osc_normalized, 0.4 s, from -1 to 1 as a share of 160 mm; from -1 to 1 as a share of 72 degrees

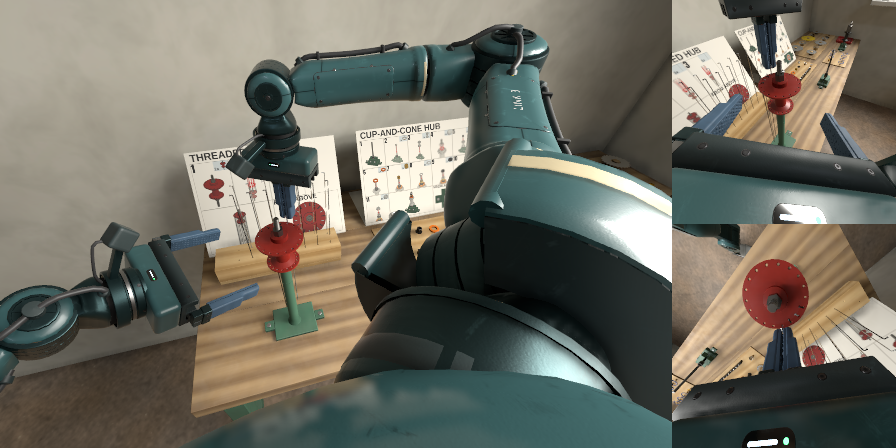R 378 -349 318, -1 3 -100, 95 33 0, 1. L 373 -209 314, -17 -92 -34, -94 25 -21, 110. Base. Head -55 43. Camera 77 -68 659, 42 -60 -68, -82 -57 0

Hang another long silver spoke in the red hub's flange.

[-0.002, 0.000, -0.040, 0.000, 0.000, 0.000, 0.99, 0.000, 0.000, 0.000, 0.000, 0.000, 0.000, -1.00, 0.000, 0.000, 0.000, 0.000, 0.000]
